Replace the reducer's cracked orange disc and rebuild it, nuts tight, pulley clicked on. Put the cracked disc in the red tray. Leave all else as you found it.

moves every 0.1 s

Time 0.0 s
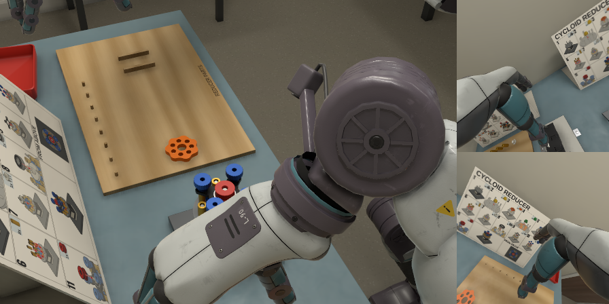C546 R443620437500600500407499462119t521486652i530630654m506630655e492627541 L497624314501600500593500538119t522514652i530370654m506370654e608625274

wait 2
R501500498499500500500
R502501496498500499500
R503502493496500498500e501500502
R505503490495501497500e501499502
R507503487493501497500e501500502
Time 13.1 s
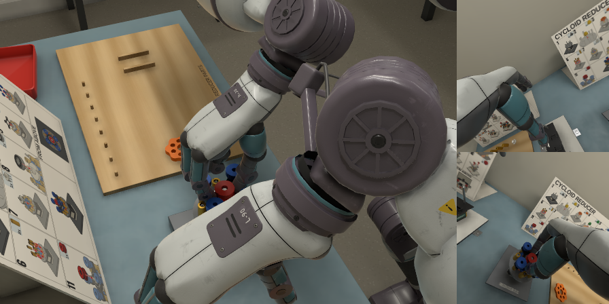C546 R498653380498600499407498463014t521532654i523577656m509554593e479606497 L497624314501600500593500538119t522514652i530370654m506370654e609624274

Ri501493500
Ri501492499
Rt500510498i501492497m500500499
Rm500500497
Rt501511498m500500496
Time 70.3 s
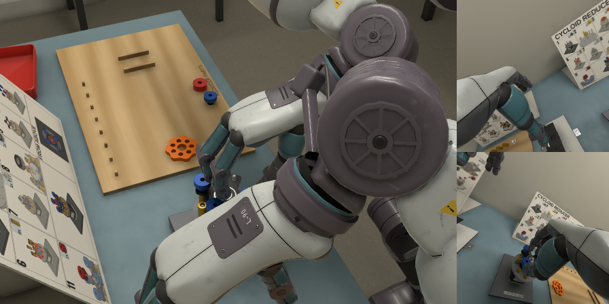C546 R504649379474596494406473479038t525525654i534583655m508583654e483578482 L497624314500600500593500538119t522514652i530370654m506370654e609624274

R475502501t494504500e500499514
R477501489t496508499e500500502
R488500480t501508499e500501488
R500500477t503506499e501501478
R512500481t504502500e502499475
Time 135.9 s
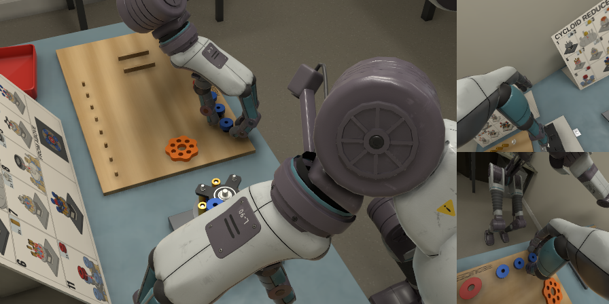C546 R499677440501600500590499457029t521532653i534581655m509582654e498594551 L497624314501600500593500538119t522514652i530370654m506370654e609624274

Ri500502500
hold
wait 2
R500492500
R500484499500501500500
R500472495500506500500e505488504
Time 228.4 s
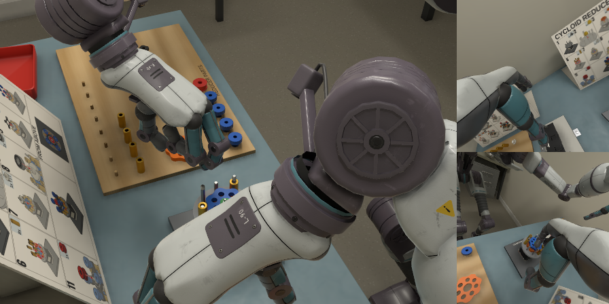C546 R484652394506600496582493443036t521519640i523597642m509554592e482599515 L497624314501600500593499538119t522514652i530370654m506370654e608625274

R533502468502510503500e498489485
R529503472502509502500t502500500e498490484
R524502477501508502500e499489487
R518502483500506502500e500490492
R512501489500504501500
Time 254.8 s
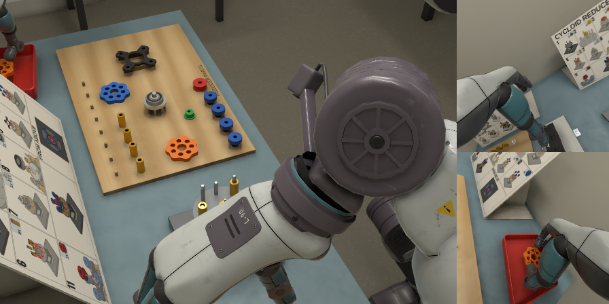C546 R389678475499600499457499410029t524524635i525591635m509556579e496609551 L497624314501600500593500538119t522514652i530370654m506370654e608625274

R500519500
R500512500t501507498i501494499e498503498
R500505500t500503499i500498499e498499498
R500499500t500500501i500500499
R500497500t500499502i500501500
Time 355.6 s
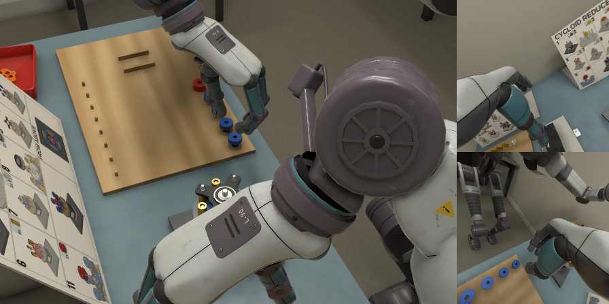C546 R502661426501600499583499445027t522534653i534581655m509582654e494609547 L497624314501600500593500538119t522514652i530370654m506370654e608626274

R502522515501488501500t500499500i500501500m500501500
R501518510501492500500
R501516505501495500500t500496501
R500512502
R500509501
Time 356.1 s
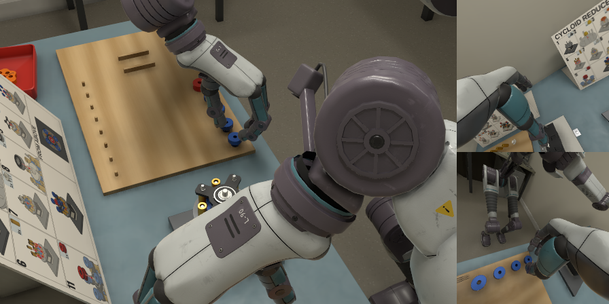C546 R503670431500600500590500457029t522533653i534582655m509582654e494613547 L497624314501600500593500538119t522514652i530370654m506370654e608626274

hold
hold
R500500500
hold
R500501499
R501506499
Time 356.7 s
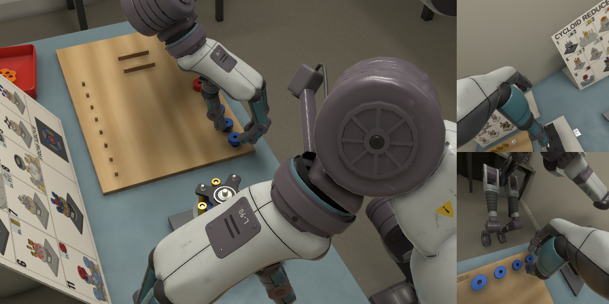C546 R503672431500600500590500457029t522533653i534582655m509582654e494613547 L497624314501600500593500538119t522514652i530370654m506370654e608626274

R501511499
R501512500
R500509500e500501500
R500505500
hold
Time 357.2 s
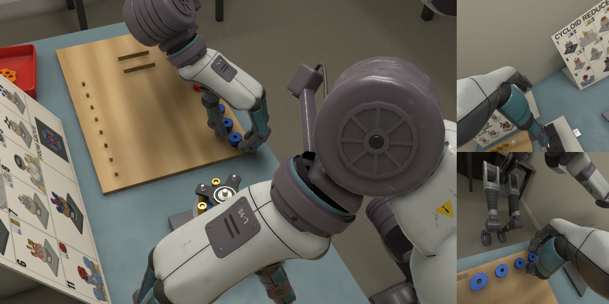C546 R503676431500600500590500457029t522533653i534582655m509582654e494615547 L497624314501600500593500538119t522514652i530370654m506370654e608626274

R501501500
Rt500503500i500497500m500497500
Rt500505500i500495500m500496500
Ri500495500m500496500
Rt500504500i500495500m500496500
Rt500503500i500495500m500496500
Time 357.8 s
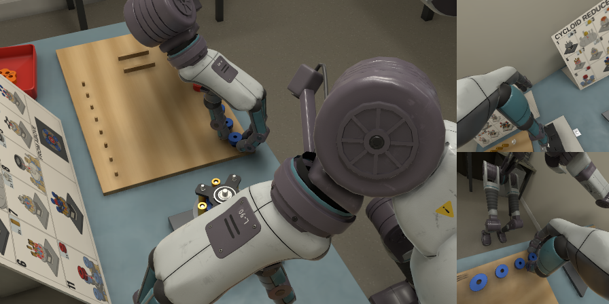C546 R503677431500600500590500457018t522538653i534576655m509577654e494615547 L497624314501600500593500538119t522514652i530370654m506370654e608626274

Rt500503500i500495500m500496500
Rt499500500i500499500m499500500
Rt500505499i499498499m500499499
Rt501510497i499497498m500497498
Rt501512497i499495498m500495498
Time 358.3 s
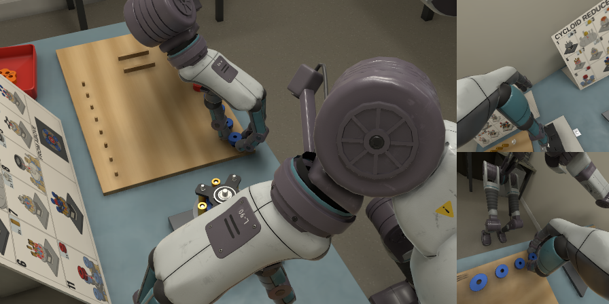C546 R503677431500600500590500457015t522540653i534575654m509576654e494615547 L497624314501600500593500538119t522514652i530370654m506370654e608626274

hold
Ri499494498m500495498
hold
hold
R499495500
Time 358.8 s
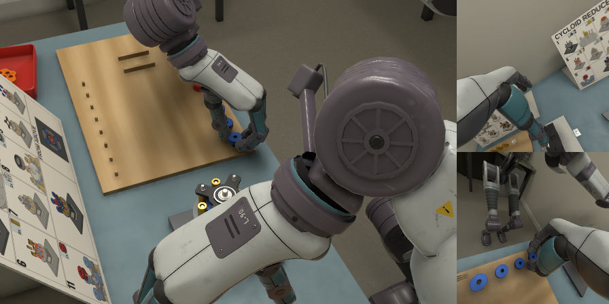C546 R503676431500600500590500457014t522540653i534574654m509576654e494615547 L497624314501600500593500538119t522514652i530370654m506370654e608626274

R499489500
R500478498
R500468495e498486496
R498457483500498500500e491481483
R496453469500495500500e483478465
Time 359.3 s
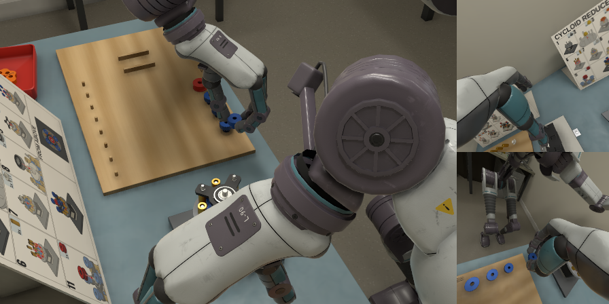C546 R502661426500600500591500458014t522540653i534574654m509576654e492609544 L497624315501600500593500538119t522514652i530370654m506370654e608626274

R494454458500493500500e479479454
R493459452500493500500e479480446
R493472446501492500500e479485438
R492485440500492500500e481489432
R492496436500491500500e484495429
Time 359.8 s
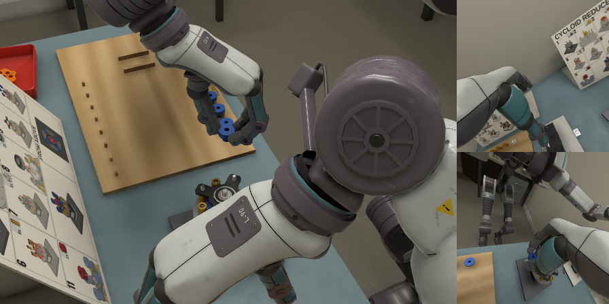C546 R499645399500600500596500472014t521540653i534574654m509576654e482601515 L497624314501600499593499538119t522514652i530370654m506370654e608626274

R492499436500491500500e488499427
R493502439500491501500e493500432
R493503446499492501500e497500438
R496509464499495501500e500502461
R497514482499498501500
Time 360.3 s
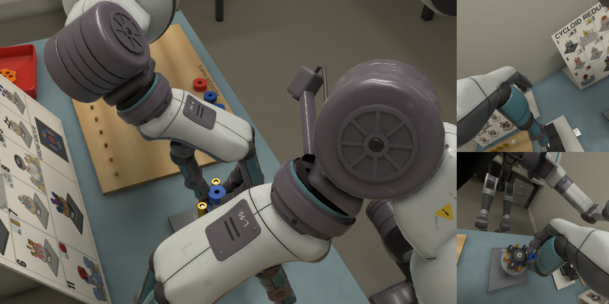C546 R496647373501600501599499485014t521540653i534574654m509576654e479601482 L497624314501600500593499538119t522514652i530370654m506370654e608626274

R498510495
hold
hold
hold
R500502500
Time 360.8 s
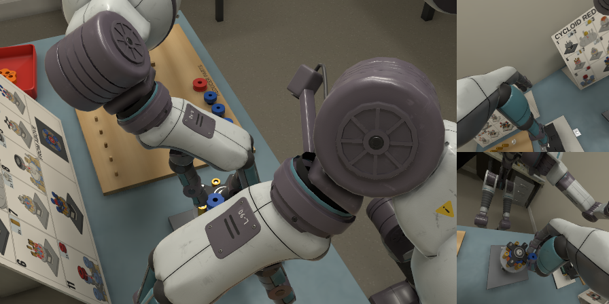C546 R496649372500600500599500485014t521540653i534574654m509576654e479602481 L497624314501600500593499538119t522514652i530370654m506370654e608625274

R500504501
R499505501
R499505500500504500500
R500503500500519500500
R501501501500536500500e500493538
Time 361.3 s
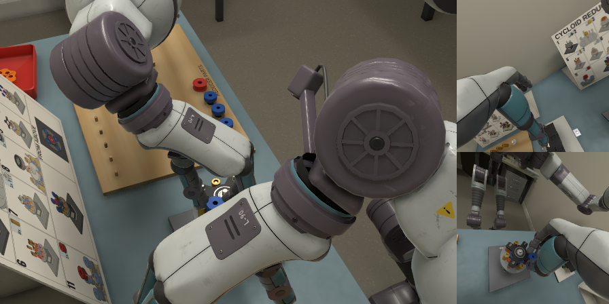C546 R496651373500600500595500467014t522540653i534574654m509575654e478603485 L497624314501600500593500538119t522514652i530370654m506370654e608625274

R500500501500546501500
R500500501499548500500e506480549
R501500501498547500500
R501500501498545500500
R501500500499541500500t502510497i499494499e511467527
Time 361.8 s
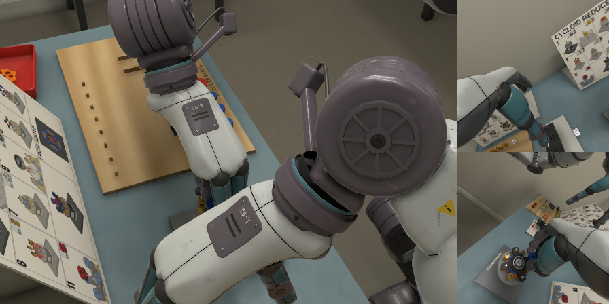C546 R496651373500600501540501408014t521540653i534574654m509576654e481592506 L497624314501600500593500538119t522514652i530370654m506370654e608626274

R501499500499536500500
R501499500499534500500e513460511
R501500500499533500500
R501500500499532501500e509473499
R502500500499531501500e502494498
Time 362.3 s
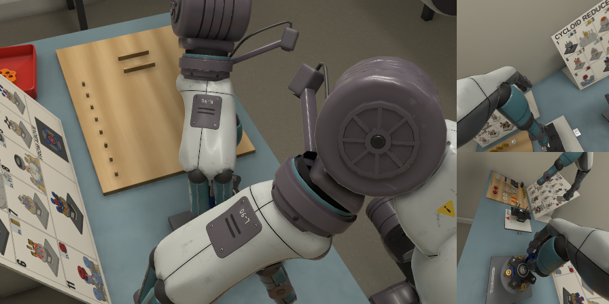C546 R496651373500600500481500402014t521540653i534574655m509576654e487574510 L497624314501600500593500538119t522514652i530370654m506370654e608626274

R502500499500534501500e494513494
R501500499500537501500e489526487
R501500499500540501500e489523478
R501500499500544501500
R502499498501547501500
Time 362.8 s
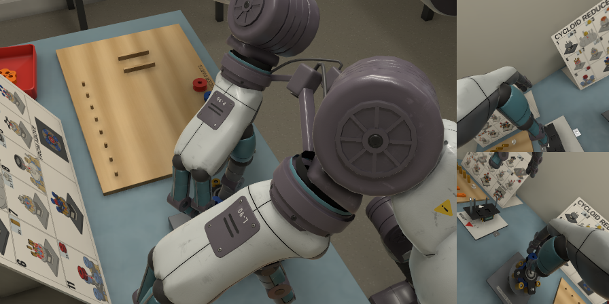C546 R497651373501600499422500438014t521541653i534574655m509576654e483582502 L497624314501600500593499538119t522514652i530370654m506370654e608626274

R501499498501548501500e502482446
R501499498502549501500
R501499498502549501500t504510497e509476440
R501499498502541501500e511478448
R501499499502523501500
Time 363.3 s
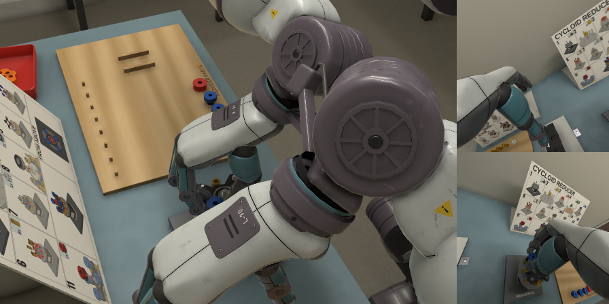C546 R497651372501600499401501512014t521541652i534574655m509576654e486573477 L497624314501600500593499538119t522514652i530370654m506370654e608626274

R501499499501508501500
hold
hold
R501499499501500500500t502506499i499496499m500497499
Rt500501500i500499500m500499500
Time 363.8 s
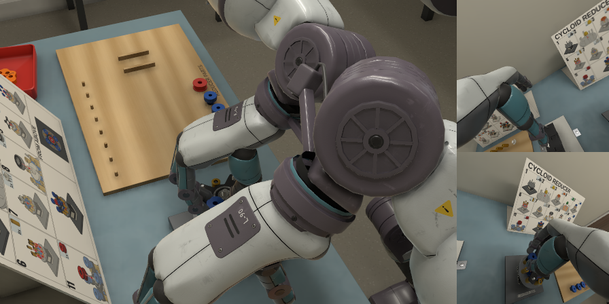C546 R497651372500600500401500515014t522541653i534574655m509576654e486572474 L497624314501600500593499538119t522514652i530370654m506370654e608626274

R500499499t500499500i500501500m500501500
hold
Rt500499500i500501500m500501500
Ri500501500m500501500
Rt500496500i500504500m500504500
Rt500494500i499508499m500507499
Rm500507499
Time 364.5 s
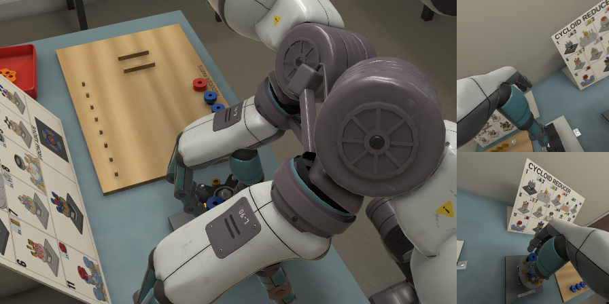C546 R497651372500600500401500515027t521535653i534581655m509583654e486572473 L497624314501600500593500538119t522514652i530370654m506370654e608626274

Ri500504499m500503500
Ri500501500m500499501
hold
R500499500500500503500
R499497501501500510500
R499495501503500516500
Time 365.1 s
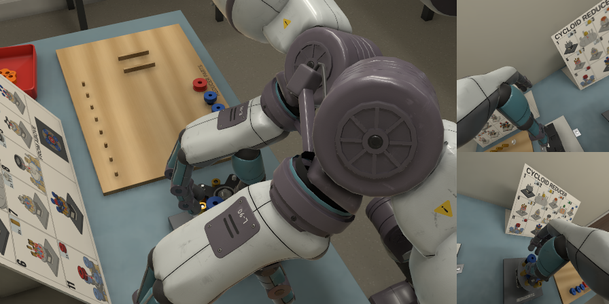C546 R496650372491600501401491515030t521533653i534584654m509583655e487571472 L497624314501600500593499538119t522514652i530370654m506370654e608626274

R501495500503500519500
R500496496502498517500e511485476
R492498488501494510500e507490487
R484500486501490503500e501497502
R477502492500488500500t501502500e496502517
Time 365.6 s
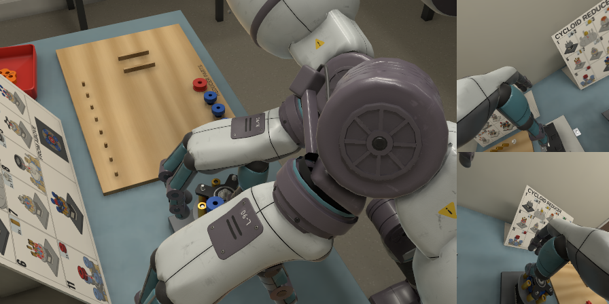C546 R492648368473596501404473505033t522531653i534584654m509583654e491565464 L497624314501600500593500538119t522514652i530370654m506370654e608626274

R477501502500488500500
R483500513499488500500t499503500
R493500520499487500500t497502500
R504500522499487500500
R514501517500488499500t494497500e499499529
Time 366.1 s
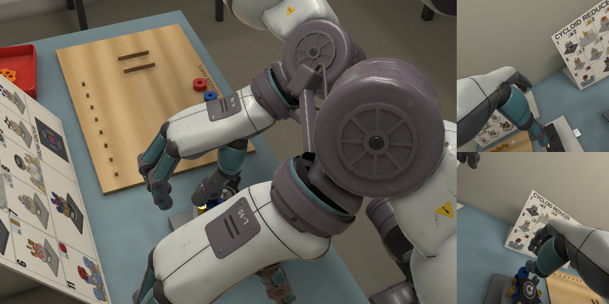C546 R487648374473596495405472484025t523539652i534584654m509583655e488566481 L497624314501600500593500538119t522514652i530370654m506370654e608626274

R521502506500488499500t495494501e499501517
R523502494500487499500t497493501e495512508
R518501484500487500500t501492502e492519501
R509501478500488500500t504493502
R497502475500488499500t507496501
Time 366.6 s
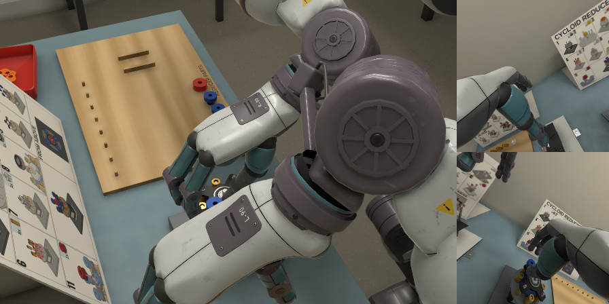C546 R495649369474596490411472464037t517527654i534584654m509583655e486570484 L497624314501600500593500538119t522514652i530370654m506370654e608626274

R487501479499488499500t507501500
R479501490499488500500t505505499
R478501503499488500500t502506499e498508531
R483500514499488499500t500505499e500506540
R492500520499487499500t495504499e501507545
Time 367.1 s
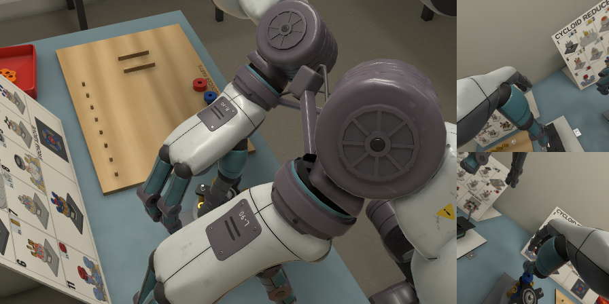C546 R488649366477596486419473447028t529535653i534584654m509583655e485574494 L497624314501600500593500538119t522514652i530370654m506370654e608626274

R504501522499487500500t493499500e502507542
R514502518499487500500t493495501e503506533
R522502507499487499500t495491502e502504520
R524501495500488499500t499489503
R520501484500488499500t502490502
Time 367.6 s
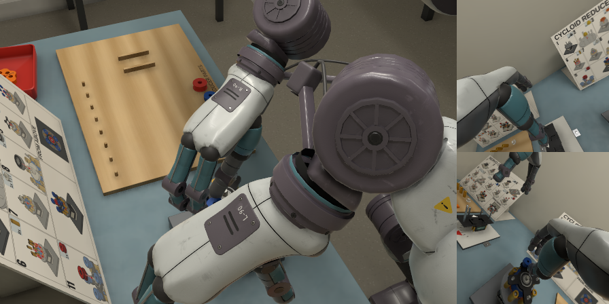C546 R495648371481596480435472430032t514532653i534584654m509583655e486575508 L497624315501600500593500538119t522514652i530370654m506370654e608626274

R511502477500488499500t506493502
R498502476500487499500t507499501
R487501481499487500500t505504500e499504501
R479500492499488500500t503506499e501503511
R479499503499488499500t500506499e503502521
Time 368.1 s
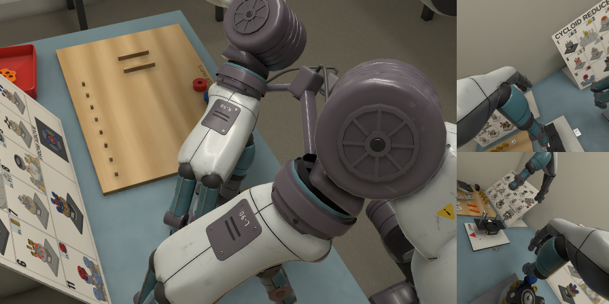C546 R493649362486596477452473417032t528531654i534584654m509583655e485576505 L497624314501600500593500538119t522514652i530370654m506370654e608626274

R483499514499488499500t496505499e505502530
R491501521499488500500t493500500e507501532
R503502523499488500500t492495500e508499530
R514501518499487499500t494490501
R523501508500487499500t498488502
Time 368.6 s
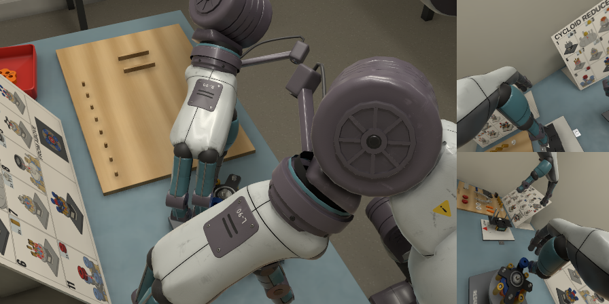C546 R493649371491596473471472409026t516537652i534584654m509583655e489575519 L496624315501600500593499538119t522514652i530370654m506370654e608626274

R525501496500488499500t501489502e498505500
R521502485500488499500t505492502e494508490
R510502478500488499500t507498501e494503481
R498501477500488499500t506503501e495499481
R489500482500487499500t503506500e496501485
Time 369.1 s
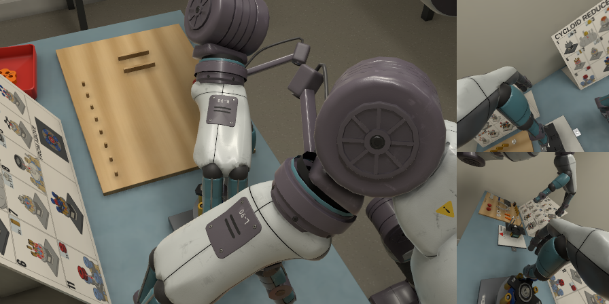C546 R500649363498596473491473404038t525525655i534584654m509583655e487576513 L497624314501600500593500538119t522514652i530370654m506370654e608626274

R481500491499487499500t499508499
R478499501499488500500t496507499
R482500513499488500500t493503499
R492501521499488499500t493498500
R504501523499488499500t495494501e498533524
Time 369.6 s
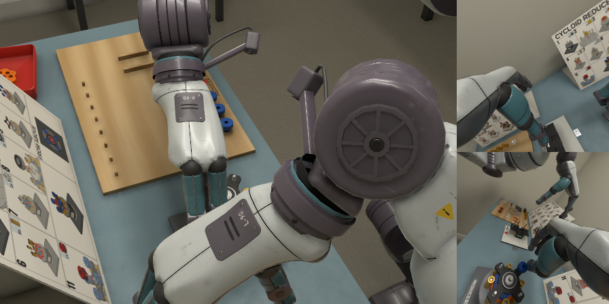C546 R493649367504596472512472405021t519542651i534584654m509583655e485585517 L496624314501600500593499538119t522514652i530370654m506370654e608626274

R515501519499487500500t498490502e499526516
R524502509500487499500t503487503e497521505
R525503498501488499500t507488503e494519493
R521506486501488498500t512490503e491518481
R512508479500488498500t514495502e490521474 Le499501500
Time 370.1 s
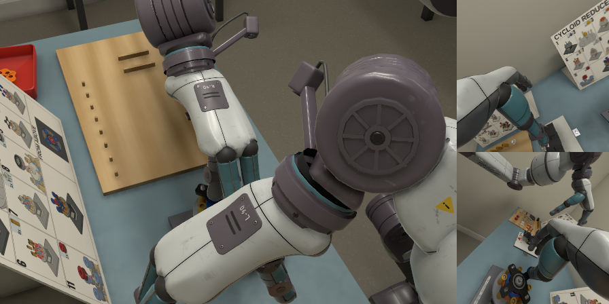C546 R502646368507596474533473409042t509521653i534584654m509583655e484594518 L497624315501600500593500538119t522514652i530370654m506370654e607627274

R502510476500487498500t518502501e489526471
R492512479499487497500t519512501e490532474
R485514489498487496500t515522499e492537482
R483514498497487496500t509529498
R487514508496487496500t503531497
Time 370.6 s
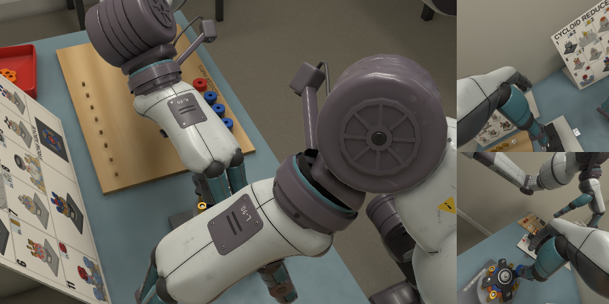C546 R496646365513597480552476418042t533521654i534584654m509583655e480602507 L497624315501600499593500538119t522514652i530370654m506370654e608626274

R495513515496488497500t500528496
R506511518496488497500t498523496
R512507515497490497500t495516497e501516509
R511503510498494498500t497511498
R507499505t501508498
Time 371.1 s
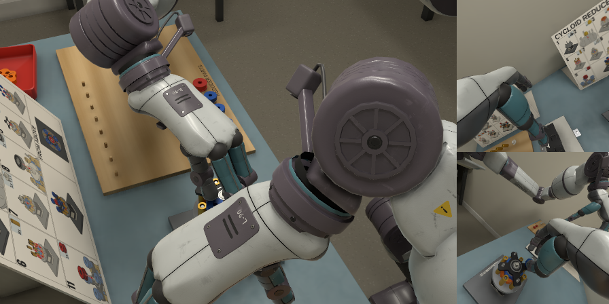C546 R497648373517596480564474428023t521540652i534584654m509583655e480609510 L496624314501600500593499538119t522514652i530370654m506370654e608626274

R505494500t503506498
R502492496501497501500t503505499
R497496494508490508500t502504499
R494502495513485513500t499492502e496473460
R497505496513483513500t498490502e498472461
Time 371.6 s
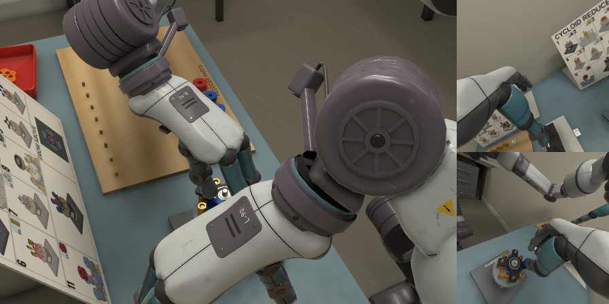C546 R497647372507599493576490436023t523540652i534584654m509583654e479603502 L497624314501600500593499538119t522514652i530370654m506370654e608626274

R500504497509485511500t498491501e499482468
R501502499505491506500e500490483
hold
hold
hold
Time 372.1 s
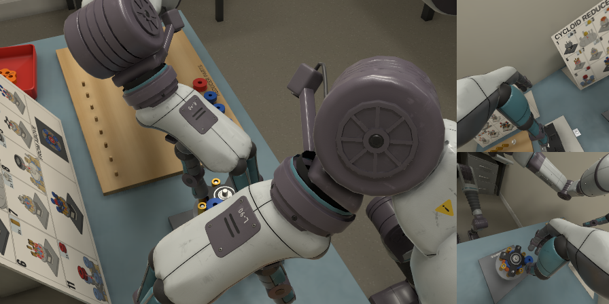C546 R496648372501600500583499445030t521533653i534584654m509583655e479598494 L497624314501600500593500538119t522514652i530370654m506370654e608626274

hold
hold
hold
R499505502
R498509503500501501500
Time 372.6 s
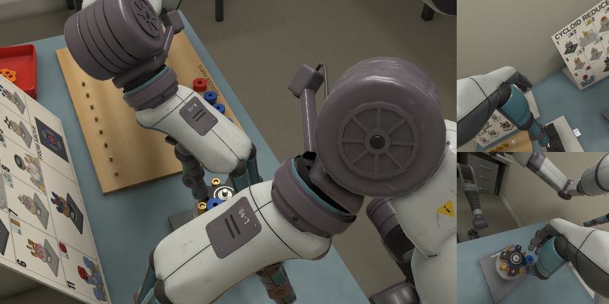C546 R496649372500600500583500445030t521533653i534584654m509583655e479598494 L497624314501600500593500538119t522514652i530370654m506370654e608626274

R498511502
R499508501
hold
R500502500
Rt500501500i500499500m500498500
Rt500504500i500496500m500495500
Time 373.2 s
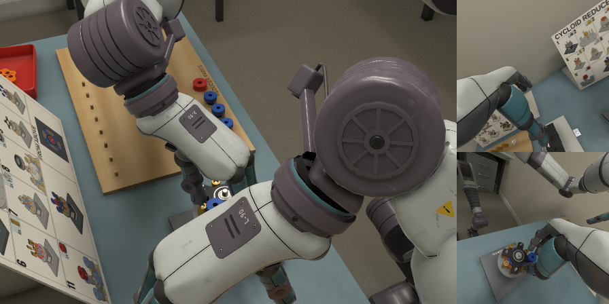C546 R496652373500600500583500444030t521533653i534584654m509583655e479600495 L497624314501600500593500538119t522514652i530370654m506370654e608626274

Rm500495500
Rt500504500i500496500m500495500
Ri500496500m500495500
Rt500503500i500496500m500495500
Ri500496500m500495500
